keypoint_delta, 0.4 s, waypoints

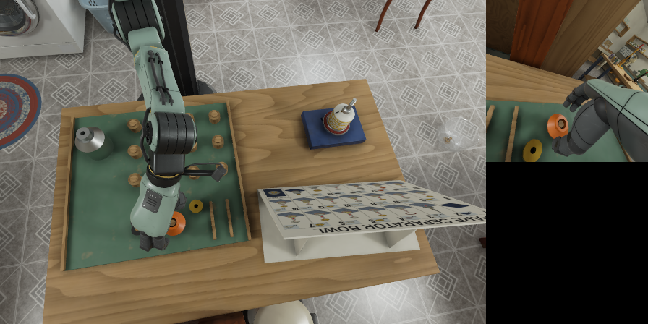R -134 640 83, 0 100 0, -43 0 -90, 71, tips 19 11 149, 31 101 150, 8 101 150, -13 48 80. Base. Camera 707, 6 94 35, 100 -6 0

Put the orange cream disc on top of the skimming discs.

R500531501502500505498500497t500500500i500500500m500499500r500500500 B500500500
